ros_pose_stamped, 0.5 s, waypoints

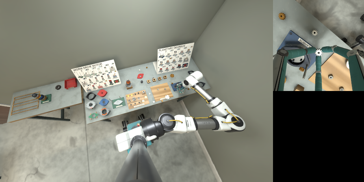R 279 -597 73, 1 0 -100, -10 100 0, 16, tips 0 -14 199, 13 8 200, -12 7 200. Base. Camera 84 -30 1009, 34 -11 -93, -33 -94 -1
pose: {position: {x: 0.2795, y: -0.5973, z: 0.0729}, orientation: {x: -0.049, y: 0.999, z: -0.001, w: 0.004}}
gripper: {position: 0.0158}
thumb: {thumb_x: 0.0000, thumb_y: -0.0138, thumb_z: 0.1994}
index: {index_x: 0.0128, index_y: 0.0077, index_z: 0.1995}
middle: {middle_x: -0.0123, middle_y: 0.0071, middle_z: 0.1996}
base: {forward: 0.0000, left: 0.0000, turn_left: 0.000}

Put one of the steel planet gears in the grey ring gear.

pose: {position: {x: 0.3405, y: -0.6289, z: 0.1024}, orientation: {x: -0.015, y: 1.000, z: -0.002, w: 0.007}}
gripper: {position: 0.0011}
thumb: {thumb_x: 0.0000, thumb_y: -0.0098, thumb_z: 0.1981}
index: {index_x: 0.0088, index_y: 0.0038, index_z: 0.1975}
middle: {middle_x: -0.0072, middle_y: 0.0022, middle_z: 0.1976}
base: {forward: 0.0000, left: 0.0001, turn_left: 0.000}
